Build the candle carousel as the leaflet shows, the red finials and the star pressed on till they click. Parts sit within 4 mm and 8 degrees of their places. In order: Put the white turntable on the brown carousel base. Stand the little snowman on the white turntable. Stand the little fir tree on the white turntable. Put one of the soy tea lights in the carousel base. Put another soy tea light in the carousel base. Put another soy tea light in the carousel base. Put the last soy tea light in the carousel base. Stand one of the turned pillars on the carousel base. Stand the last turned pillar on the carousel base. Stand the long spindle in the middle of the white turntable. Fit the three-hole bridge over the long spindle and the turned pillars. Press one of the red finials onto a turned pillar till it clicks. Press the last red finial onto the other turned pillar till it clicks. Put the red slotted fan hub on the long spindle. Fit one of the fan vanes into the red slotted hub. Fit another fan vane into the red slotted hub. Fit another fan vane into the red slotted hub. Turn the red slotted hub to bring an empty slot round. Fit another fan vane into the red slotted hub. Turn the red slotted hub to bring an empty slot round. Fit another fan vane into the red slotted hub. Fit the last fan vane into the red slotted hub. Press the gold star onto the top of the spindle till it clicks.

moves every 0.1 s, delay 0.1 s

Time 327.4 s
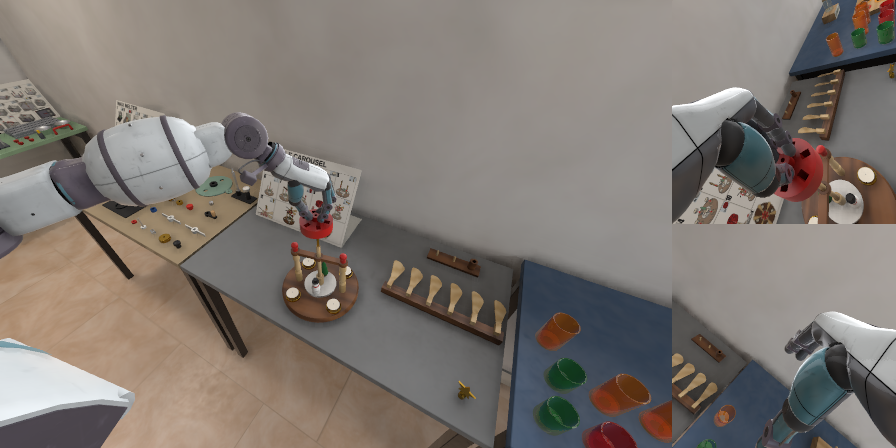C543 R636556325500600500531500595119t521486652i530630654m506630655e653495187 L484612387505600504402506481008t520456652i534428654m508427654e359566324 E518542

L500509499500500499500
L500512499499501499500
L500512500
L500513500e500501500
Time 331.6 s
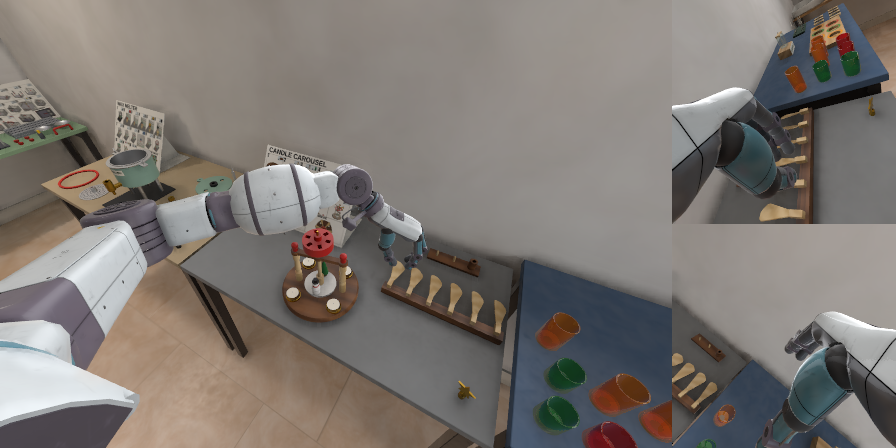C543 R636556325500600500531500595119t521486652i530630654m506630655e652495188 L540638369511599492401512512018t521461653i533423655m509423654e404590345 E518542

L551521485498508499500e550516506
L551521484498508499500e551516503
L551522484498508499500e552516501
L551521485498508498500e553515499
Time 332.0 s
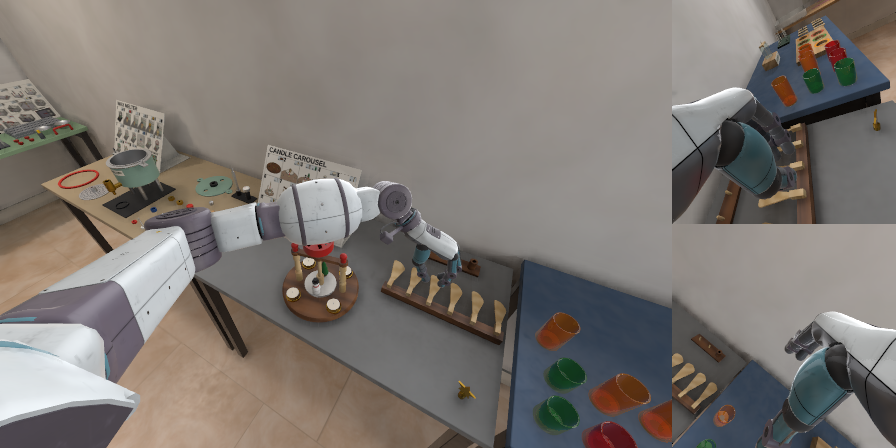C543 R636556326500600500531500595119t521486652i530630654m506630655e652495188 L562647363511599488404514524018t521461653i533423655m509423654e426597348 E518542

L551521485499508498500e554513497
L551521485499508499500
L551522485498507499500
L550523485498507499500
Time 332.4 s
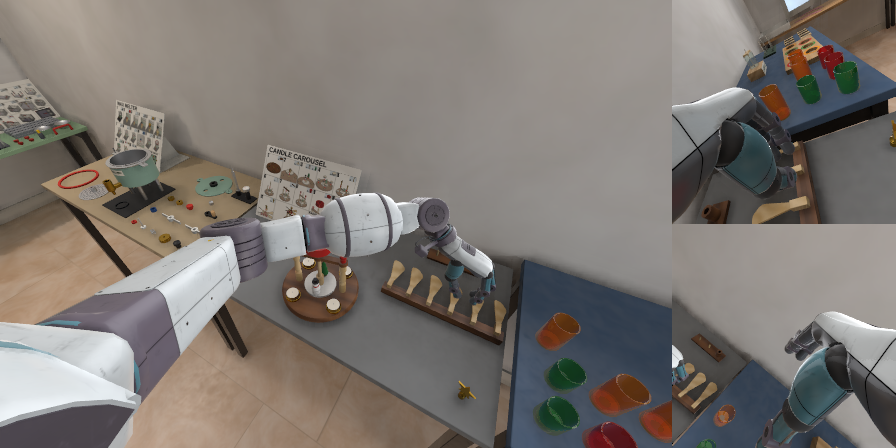C543 R636556325500600500531500595119t521486652i530630654m506630655e652495187 L586657355511598483408517536018t521461653i533423655m509423654e450602347 E518542

L549524485499508499500
L545524486499507500500e558503484
L532521490500505500500e543501486
L518516495e525501490
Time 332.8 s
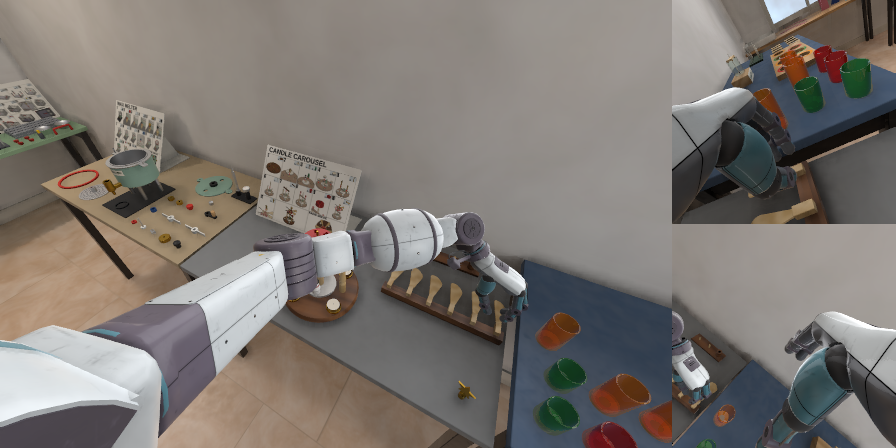C543 R636556325500600500531500595119t521486652i530630654m506630655e652495188 L606667348509597478413519545018t521461653i533423655m509423654e476606340 E518542

L507509499e510502495
L501503500500500499500e502501499
hold
hold
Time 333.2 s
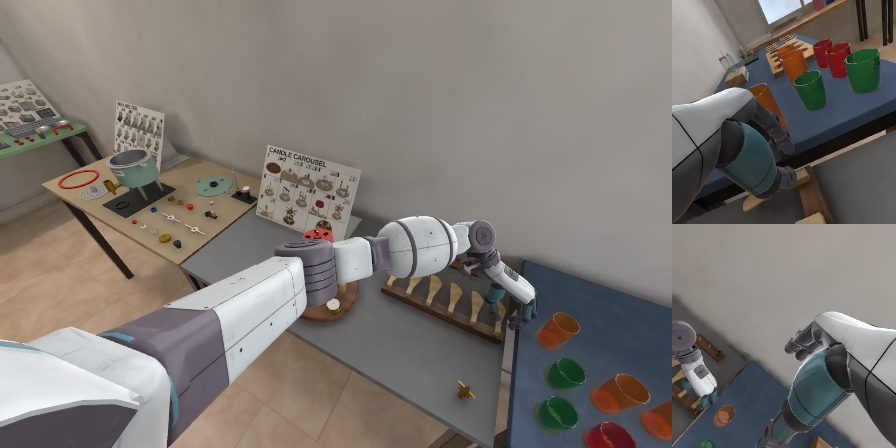C543 R636556326500600500531500595119t521486652i530630654m506630655e653495188 L611672347509597478414519548018t521461653i533423655m509423654e483606337 E518542

hold
hold
L500506499
L499512499500501501500
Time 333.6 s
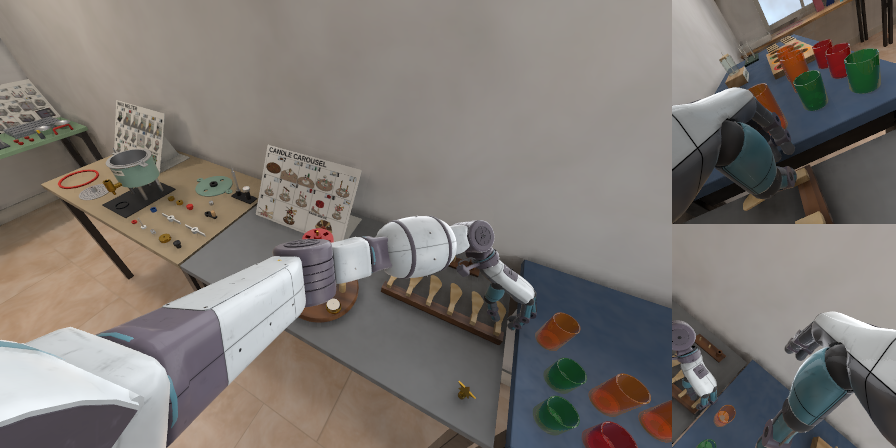C543 R636556325500600500531500595119t521486652i530630654m506630655e652495188 L611672347510597478414519547018t521461653i533423655m509423654e482606337 E518542

L499518499
L500521501
L501519500
L501514500
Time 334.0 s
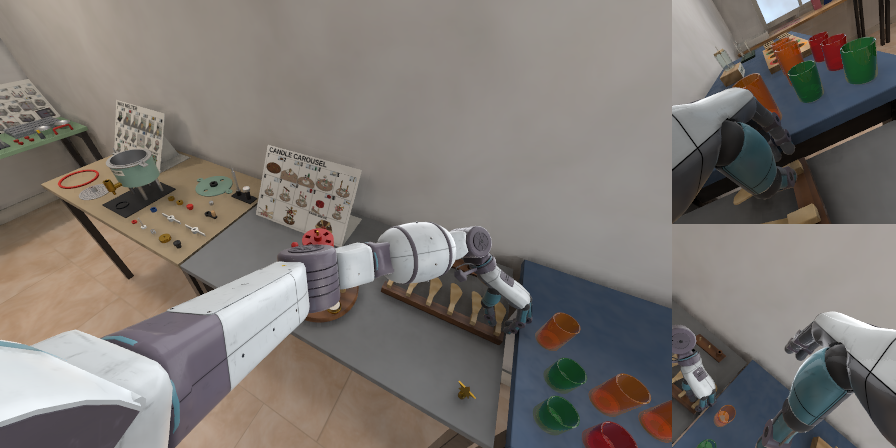C543 R636556325500600500531500595119t521486652i530630654m506630655e653495188 L611678347508597477414519548018t521461653i533423655m509423654e485609335 E518542

L500507500
Lm500499501
Lt500498501i500504500m500502501
Lt500497501i500505500m500504501
